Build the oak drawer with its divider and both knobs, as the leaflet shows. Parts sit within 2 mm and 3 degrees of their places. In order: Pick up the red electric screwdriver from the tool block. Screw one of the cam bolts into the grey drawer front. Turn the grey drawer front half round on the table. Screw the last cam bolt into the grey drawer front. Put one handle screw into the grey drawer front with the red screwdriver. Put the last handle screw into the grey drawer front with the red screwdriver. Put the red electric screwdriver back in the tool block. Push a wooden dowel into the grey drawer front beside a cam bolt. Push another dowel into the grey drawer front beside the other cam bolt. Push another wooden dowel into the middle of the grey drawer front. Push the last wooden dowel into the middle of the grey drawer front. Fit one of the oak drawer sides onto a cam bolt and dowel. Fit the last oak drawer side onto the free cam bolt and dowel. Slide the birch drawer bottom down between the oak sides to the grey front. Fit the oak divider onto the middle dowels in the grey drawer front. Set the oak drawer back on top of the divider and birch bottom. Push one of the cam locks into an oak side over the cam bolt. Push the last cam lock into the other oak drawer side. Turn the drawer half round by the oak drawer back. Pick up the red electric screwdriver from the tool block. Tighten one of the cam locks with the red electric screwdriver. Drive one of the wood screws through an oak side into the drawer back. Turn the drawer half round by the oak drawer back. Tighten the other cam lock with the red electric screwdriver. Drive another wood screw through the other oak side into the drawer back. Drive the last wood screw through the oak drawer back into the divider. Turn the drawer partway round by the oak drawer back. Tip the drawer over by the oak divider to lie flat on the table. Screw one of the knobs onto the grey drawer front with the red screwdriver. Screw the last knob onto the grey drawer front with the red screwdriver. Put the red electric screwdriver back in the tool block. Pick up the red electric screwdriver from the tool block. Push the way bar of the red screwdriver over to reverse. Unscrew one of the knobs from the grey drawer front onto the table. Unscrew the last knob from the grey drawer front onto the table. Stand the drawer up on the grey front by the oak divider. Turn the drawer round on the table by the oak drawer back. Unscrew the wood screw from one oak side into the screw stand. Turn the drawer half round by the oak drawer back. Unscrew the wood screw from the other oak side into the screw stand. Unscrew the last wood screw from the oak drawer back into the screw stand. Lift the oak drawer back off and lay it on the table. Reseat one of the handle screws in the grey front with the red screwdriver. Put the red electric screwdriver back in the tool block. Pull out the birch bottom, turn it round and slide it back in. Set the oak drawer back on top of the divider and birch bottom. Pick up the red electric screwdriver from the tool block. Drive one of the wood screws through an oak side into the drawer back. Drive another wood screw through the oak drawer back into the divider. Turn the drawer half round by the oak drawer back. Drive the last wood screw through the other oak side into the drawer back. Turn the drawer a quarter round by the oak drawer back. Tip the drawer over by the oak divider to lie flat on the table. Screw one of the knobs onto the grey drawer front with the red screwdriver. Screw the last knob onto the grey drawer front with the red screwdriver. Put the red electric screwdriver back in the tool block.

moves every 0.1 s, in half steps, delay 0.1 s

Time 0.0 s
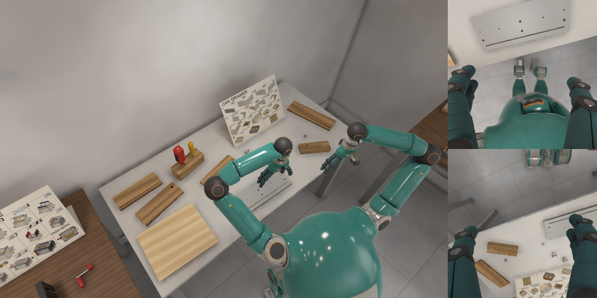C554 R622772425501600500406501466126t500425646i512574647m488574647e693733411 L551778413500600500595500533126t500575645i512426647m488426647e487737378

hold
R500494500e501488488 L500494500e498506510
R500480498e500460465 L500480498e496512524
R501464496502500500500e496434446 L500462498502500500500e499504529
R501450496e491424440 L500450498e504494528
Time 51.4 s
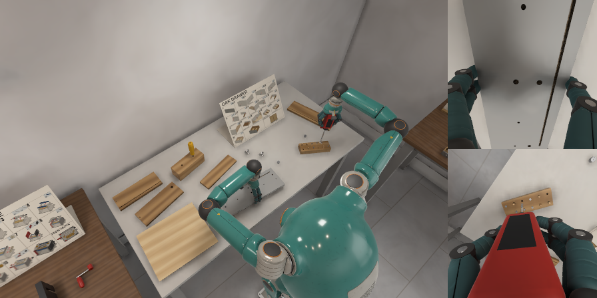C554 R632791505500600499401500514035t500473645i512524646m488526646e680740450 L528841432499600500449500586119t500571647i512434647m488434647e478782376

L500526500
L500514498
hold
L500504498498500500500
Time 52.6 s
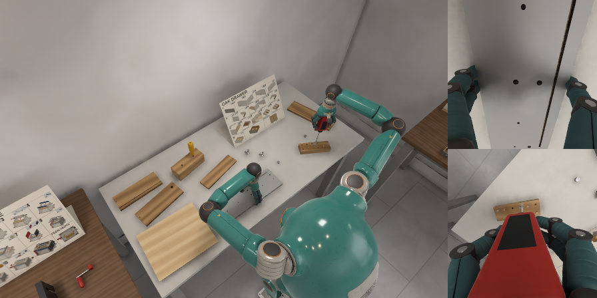C554 R619786496500600499400500500035t500473645i512524646m488526646e678740452 L528847432499600501441498581119t500571647i512434647m488434647e478785376

R408480437500470502500 Lt500446502m500543501
R406488437500470502500e454494530
R408500437500472500500e448492531
R408508435500472500500
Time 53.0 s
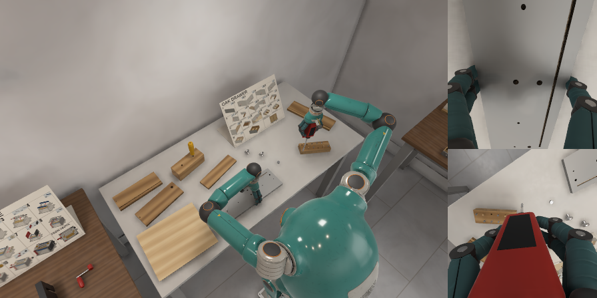C554 R599783483500600500402500478035t500473645i512524646m488526646e670739458 L528847432499600501441498581120t500571647i512434647m488434647e478785376

R410518438498470501500
R410526438498470501500
R412536438500472502500
R414542439500474500500
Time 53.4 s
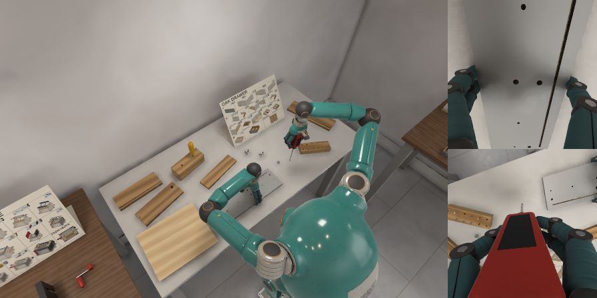C554 R582787471500600499408500460035t500473645i512524646m488526646e655739465 L528847432499600501441498581120t500571647i512434647m488434647e478785376

R419544444500474500500i500465484e418510524
R426544450500476502500e424510517
R445532462500484502500
R467520476498490500500
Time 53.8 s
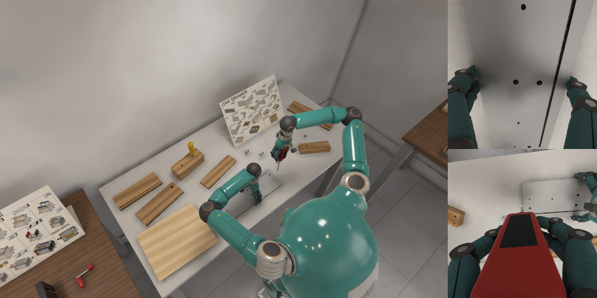C554 R565797459500600500418500443035t500473645i512524646m488526646e638742471 L528847432499600501441498581119t500571647i512434647m488434647e478785376

R486508491
R496500499500498502500
hold
hold
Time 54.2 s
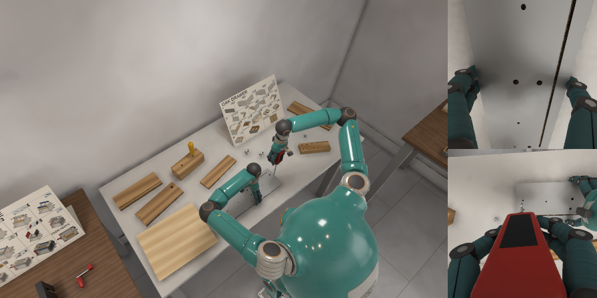C554 R560800456500600499421500439035t500473645i512524646m488526646e633743472 L528847432499600501441498581119t500571647i512434647m488434647e478785376

R501506496
R502514492
R502518490
R502516490
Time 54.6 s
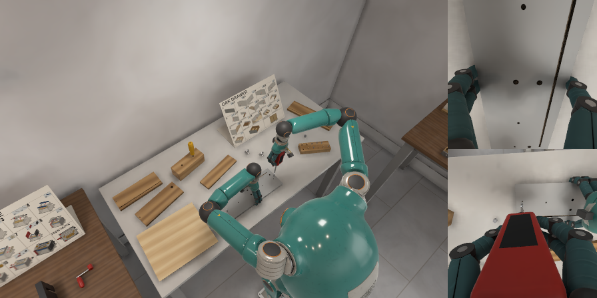C554 R560801455500600499420499439035t500473645i512524646m488526646e633744472 L528847432499600501441498581120t500571647i512434647m488434647e478785376

R501508494
hold
R500498500
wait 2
R500500500
R500502500
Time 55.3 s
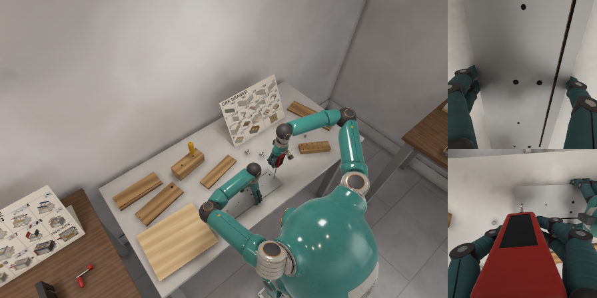C554 R561804453500600499420500439035t500473645i512524646m488526646e633745472 L528847432499600501441498581119t500571647i512434647m488434647e478785376

R500502500
R500502500
hold
hold
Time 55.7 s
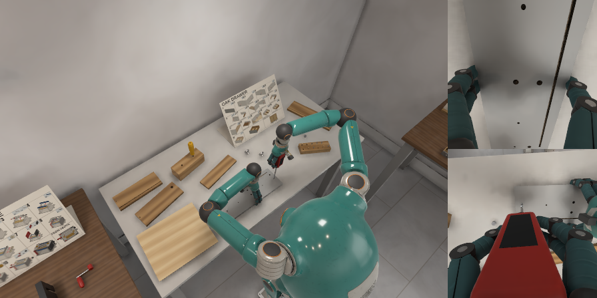C554 R561804453500600499420500439035t500473645i512524646m488526646e633745472 L528847432499600501441498581119t500571647i512434647m488434647e478785376

hold
R500500500
R500502500
R500506500
R498506500
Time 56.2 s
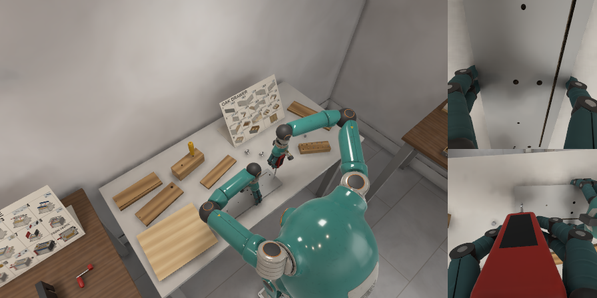C554 R561805453500600499420500439035t500473645i512524646m488526646e633746472 L528847432499600501441498581119t500571647i512434647m488434647e478785376

R500506500
R500508500
hold
hold
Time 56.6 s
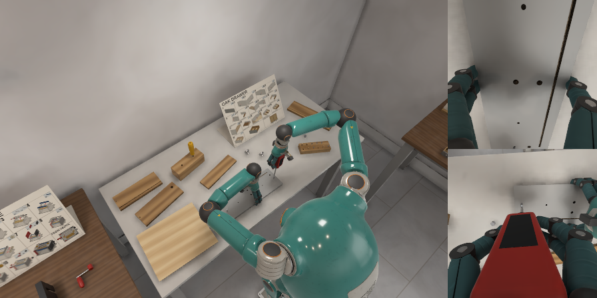C554 R561806453499600500421499439035t500473644i512525646m488526646e633746472 L528847431499600501441498581120t500571647i512434647m488434647e478785376

hold
hold
R504506501
hold
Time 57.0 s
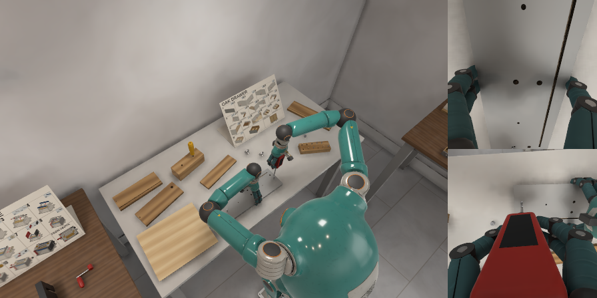C554 R561806453499600500420499439035t500473644i512524646m488526646e633746472 L528847431499600501441498581119t500571647i512434647m488434647e478785376

R502506499
hold
hold
hold
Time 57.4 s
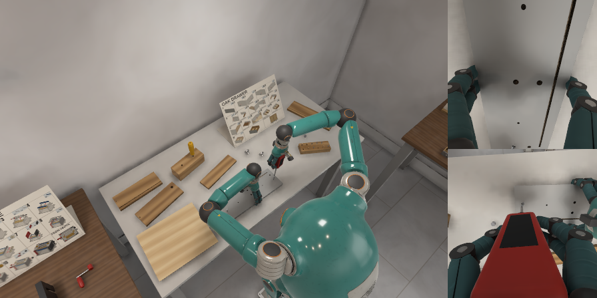C554 R561806453500600500420500439035t500473644i512524646m488526646e633746472 L528847431499600501441498581119t500571647i512434647m488434647e478785376

hold
hold
hold
R500508500
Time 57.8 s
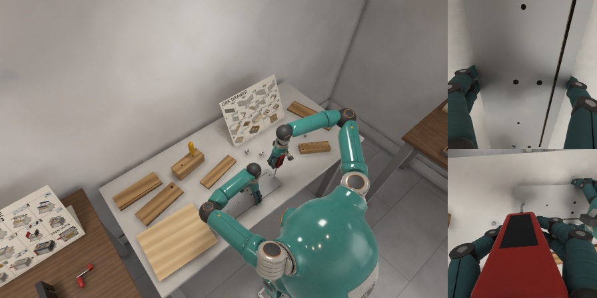C554 R561805453500600500420500439035t500473644i512524646m488526646e633746472 L528847431499600501441498581120t500571647i512434647m488434647e478785376

hold
R499506498
hold
hold
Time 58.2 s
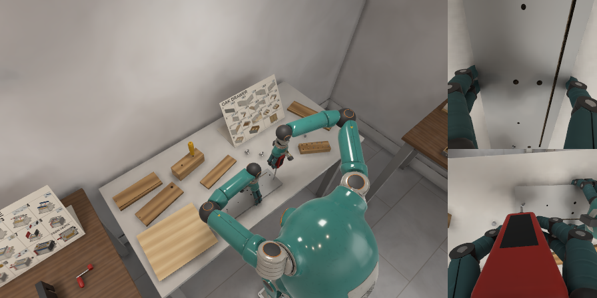C554 R561805453501600500420500439035t500473644i512524646m488525646e632746472 L528847431499600501441498581120t500571647i512434647m488434647e478785376

hold
hold
hold
R497506497
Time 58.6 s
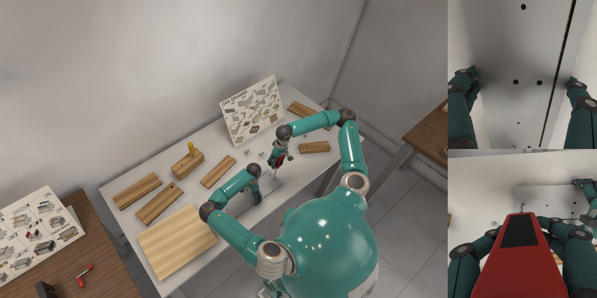C554 R561805453500600500421500439035t500473644i512524646m488525646e632746472 L528847431499600501441498581120t500571647i512434647m488434647e478785376

R495506497
hold
Lt500447502i500544501m500544501
hold
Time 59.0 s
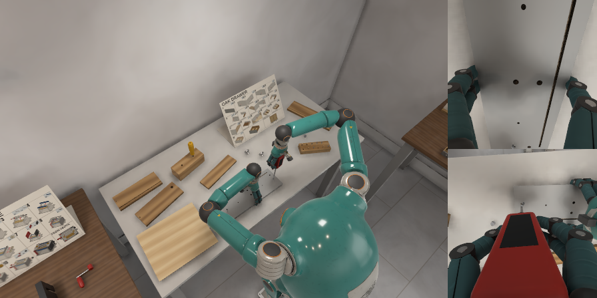C554 R560805453500600500421500439035t500473644i512524646m488526646e632746472 L528847431499600501441498581119t500571647i512434647m488434647e478785376

hold
hold
hold
R500508498
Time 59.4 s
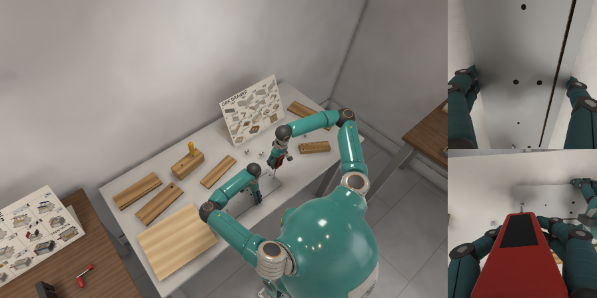C554 R560805453500600500421500439035t500473644i512524646m488526646e632746472 L528847431499600501441498581119t500571647i512434647m488434647e478785376

R499508496
hold
R500506498
hold
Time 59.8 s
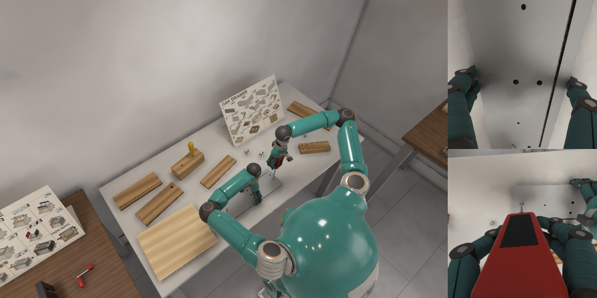C554 R560805452500600500421500439035t500473644i512524646m488526646e631746472 L528847431499600501442498581119t500571647i512434647m488434647e478785376

Rt500543476i500465483
hold
hold
hold
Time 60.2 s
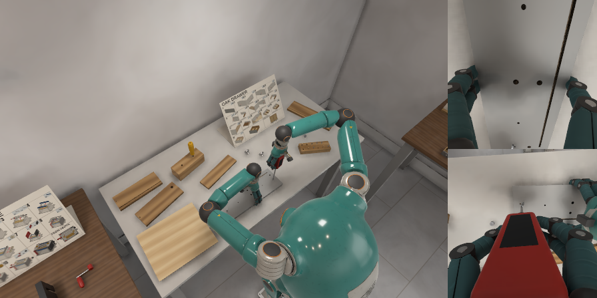C554 R560805452500600500421500439035t500473644i512524646m488525646e631746472 L528847431499600501442498581119t500571647i512434647m488434647e478785376

R500508498
R499508496
hold
R500506498
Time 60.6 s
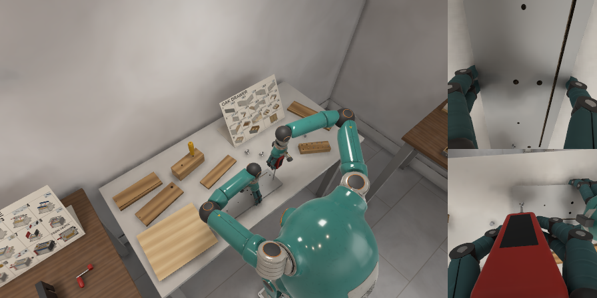C554 R560805452500600500420500439035t500473644i512524646m488525646e631746472 L528847431499600501442498581119t500571647i512434647m488434647e478785376

hold
hold
hold
R500504500
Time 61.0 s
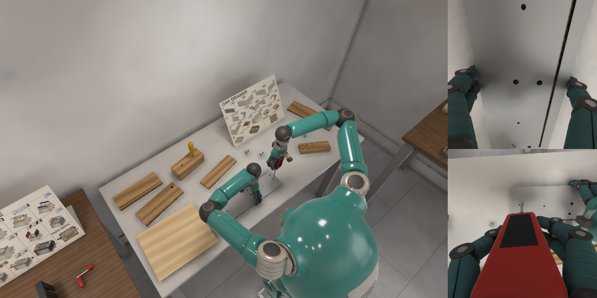C554 R560805451500600500421500439035t500473644i512525646m488526646e631746472 L528847431499600501441498581119t500571647i512434647m488434647e478785376

R500506500
R500506498
hold
hold
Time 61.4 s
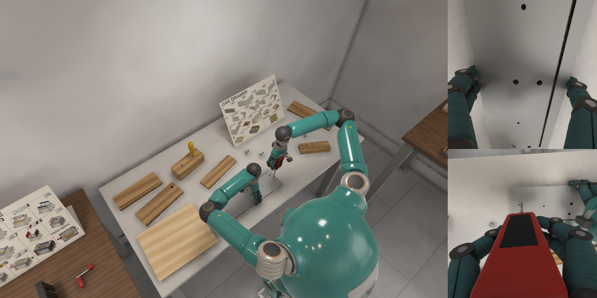C554 R560805451500600500420500439035t500473644i512525646m488526646e631746472 L528847431499600501442498581119t500571647i512434647m488434647e478785376

hold
hold
hold
hold
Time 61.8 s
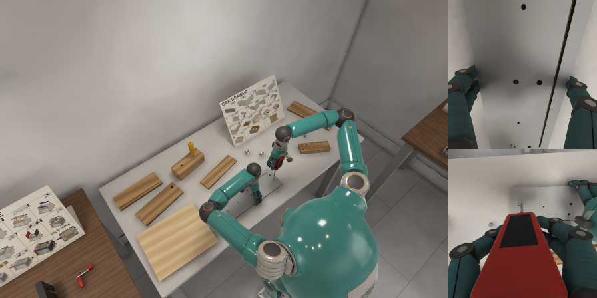C554 R560805451500600499421499439035t500473644i512525646m488526646e631746472 L528847431499600501441498581119t500571647i512434647m488435647e478785376

R502508500
hold
R502506500
hold
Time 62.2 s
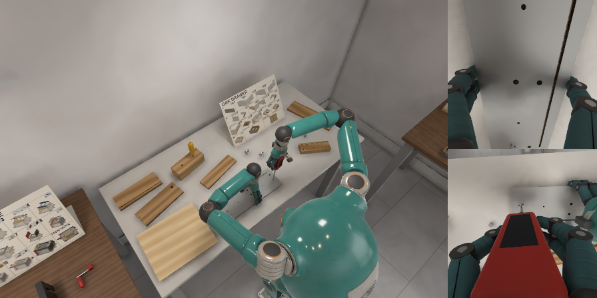C554 R560806451500600500420500439035t500473644i512525646m488526646e631746472 L528847431499600501441498581120t500571647i512434647m488434647e478785376

hold
hold
hold
L500504500
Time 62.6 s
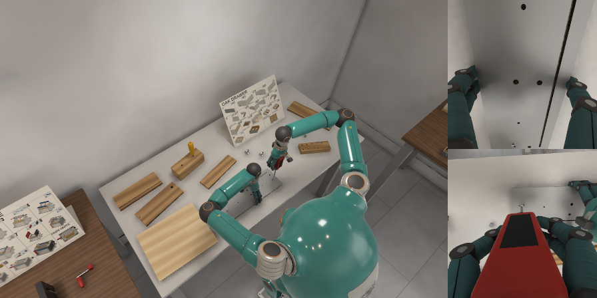C554 R560806451500600499420500439035t500473644i512525646m488526646e631746472 L528847431499600501441498581120t500571647i512434647m488435647e478785376

R498506500
hold
hold
hold
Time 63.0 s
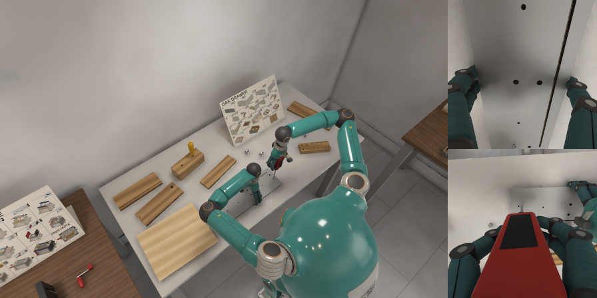C554 R560806451500600499421499439035t500473644i512525646m488526646e631746472 L528847432499600501441498581120t500571647i512434647m488434647e478785376

R500506502
hold
hold
hold
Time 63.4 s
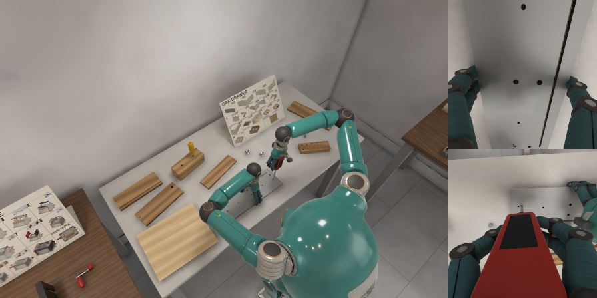C554 R560806451500600499421499439035t500473644i512525646m488526646e631746472 L528847432499600501441498581120t500571647i512434647m488434647e478785376

hold
hold
hold
hold
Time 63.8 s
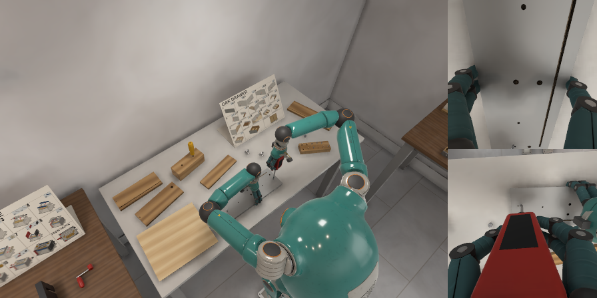C554 R559805451499600499421499439035t500473644i512525646m488526646e631746472 L528847432499600501441498581120t500571647i512434647m488435647e478785376

hold
hold
hold
hold
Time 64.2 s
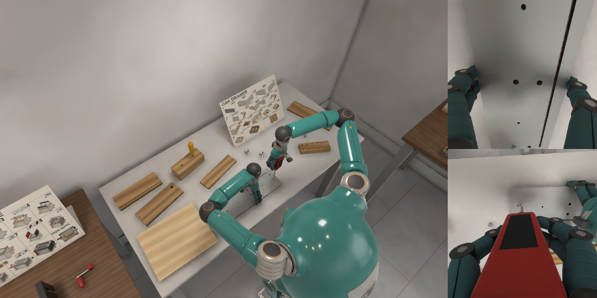C554 R559805451499600499421499439035t500473644i512525646m488526646e631746472 L528847432499600501441498581120t500571647i512434647m488435647e478785376

hold
hold
hold
hold
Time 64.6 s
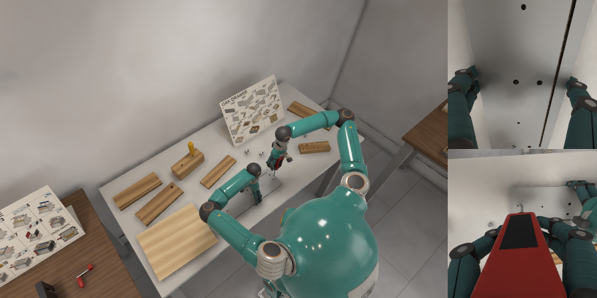C554 R559805451499600499421499439035t500473644i512525646m488526646e631746472 L528847432499600501441498581120t500571647i512434647m488435647e478785376

hold
hold
hold
hold
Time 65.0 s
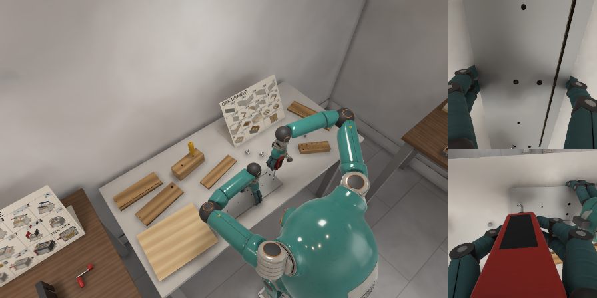C554 R559805451499600499421499439035t500473644i512525646m488526646e631746472 L528847432499600501441498581120t500571647i512434647m488435647e478785376

hold
hold
hold
hold
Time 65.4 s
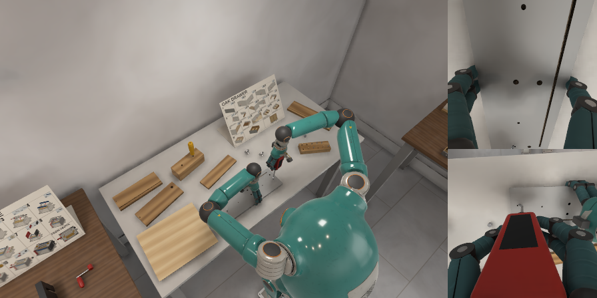C554 R559805451499600499421499439035t500473644i512525646m488526646e631746472 L528847432499600501441498581120t500571647i512434647m488435647e478785376

hold
hold
hold
hold
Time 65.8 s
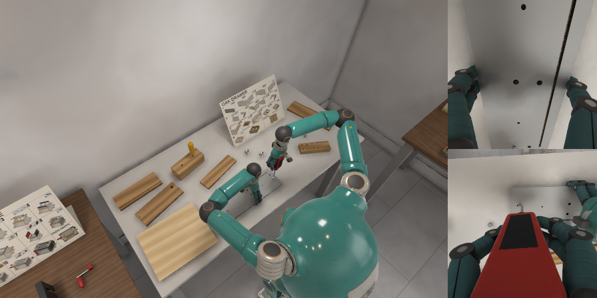C554 R559805451499600499421499439035t500473644i512525646m488526646e631746472 L528847432499600501441498581120t500571647i512434647m488435647e478785376

hold
hold
hold
Lt500448503
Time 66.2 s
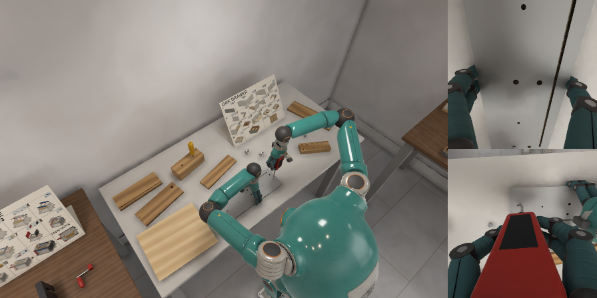C554 R559805451499600499421499439035t500473644i512525646m488526646e631746472 L528847432499600501441498581120t500571647i512434647m488435647e478785376

hold
hold
hold
hold
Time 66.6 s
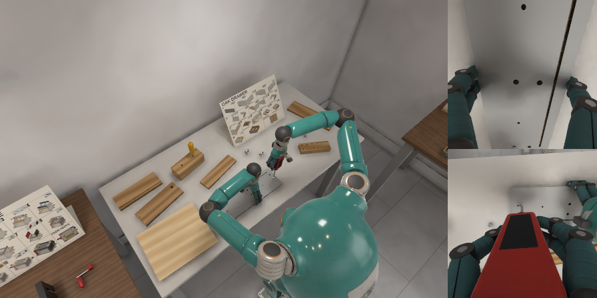C554 R559805451499600499421499439035t500473644i512525646m488526646e631746472 L528847432499600501441498581120t500571647i512435648m488435647e478785376

hold
hold
hold
hold
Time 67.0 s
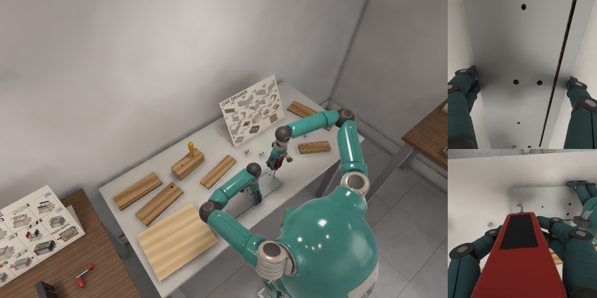C554 R559805451499600499421499439035t500473644i512525646m488526646e631746472 L528847432499600501441498581120t500571646i512435648m488435648e478785376

hold
hold
hold
hold
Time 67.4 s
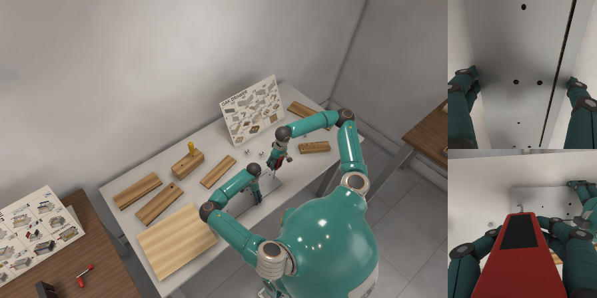C554 R559805451499600499421499439035t500473644i512525646m488526646e631746472 L528847432499600501441498581120t500571646i512435648m488435648e478785376

R503506503
hold
R507504506
R509504506
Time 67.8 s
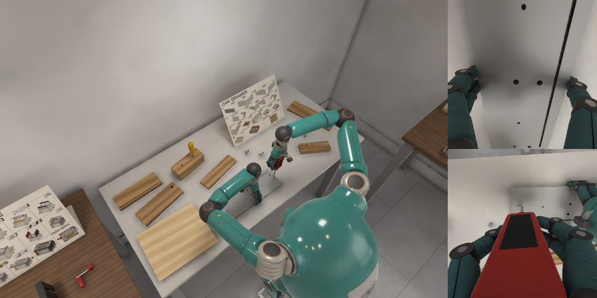C554 R560805451499600499421499439035t500473644i512525646m488526646e631746472 L528847432499600501441499581120t500571646i512435648m488435648e478785376

R508504508
hold
R503504505
hold
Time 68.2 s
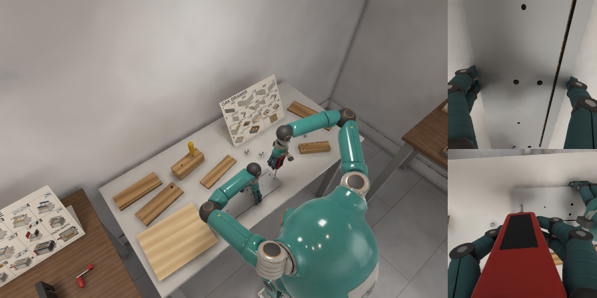C554 R561805452500600499421499439035t500473644i512525646m488526646e633746472 L528847432499600501441498581120t500571646i512435648m488435648e478785376

hold
hold
hold
hold
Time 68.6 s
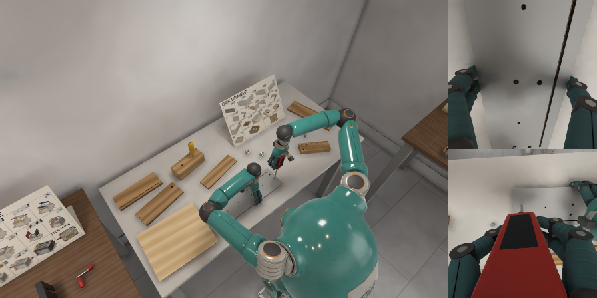C554 R561805452500600499421499439035t500473644i512525646m488526646e633746472 L528847432499600501441498581120t500571646i512435648m488435648e478785376

hold
R500502502
R500500502
R500494500
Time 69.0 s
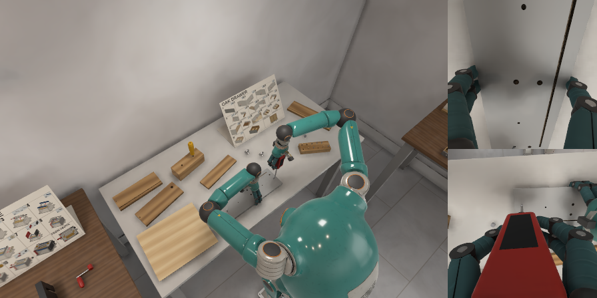C554 R561805452500600499421500439035t500473644i512525646m488526646e633746472 L528847432499600501441499581120t500571646i512435648m488435648e478785376

R498490500
R496486499
R496486499
hold
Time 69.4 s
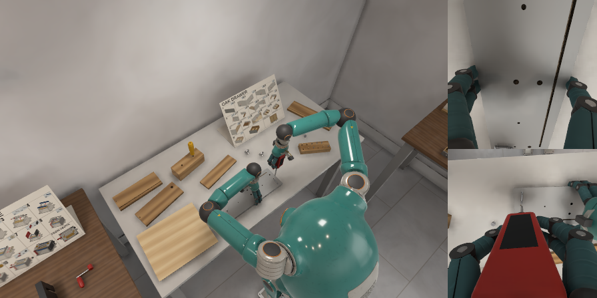C554 R561804452500600499421500439035t500473644i512525646m488526646e632745472 L528847432499600501441498581120t500571646i512435648m488435648e478785376

hold
hold
L500496500500500500500
hold
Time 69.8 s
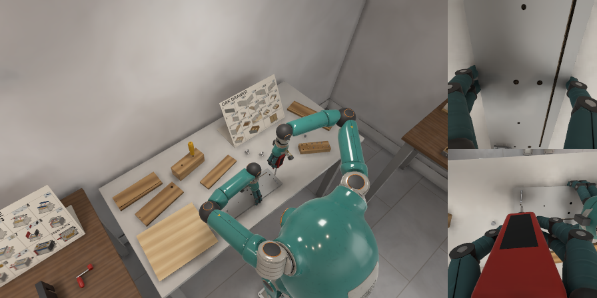C554 R561803452500600499420500439035t500473644i512525646m488526646e632745472 L528847432499600501441499581120t500571646i512435648m488435648e478785376

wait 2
R500498500
L500502500t500463505i500531503m500531503
Lt500490503i500509502m500509502
Lt500501500i500499500m500499500
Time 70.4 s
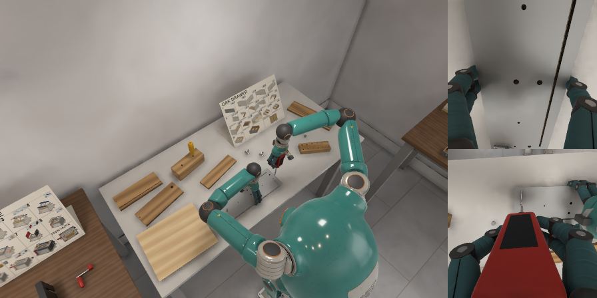C554 R560803452500600499420500439035t500473644i512525646m488526646e632745472 L528847432499600501441498581120t500572646i512435648m488435648e478785376

Lt500502500i500498500m500498500
Lt500502500i500497500m500497500
Lt500503499i500495500m500495500
Lt500507496i500491497m500490497
Lt500505497i500492497
